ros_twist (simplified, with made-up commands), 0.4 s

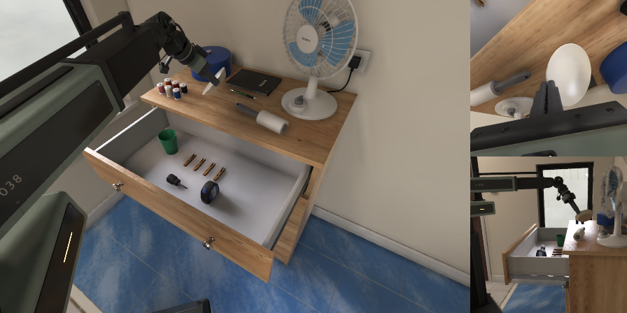R 483 685 306, 53 26 -81, -38 92 5, 2. Camera 395 -87 724, 13 68 -72, 97 -23 -4

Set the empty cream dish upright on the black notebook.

twist: {linear: {x: 0.088, y: 0.041, z: -0.012}, angular: {x: 0.59, y: 0.45, z: -0.70}}
gripper: {position: 0.000}
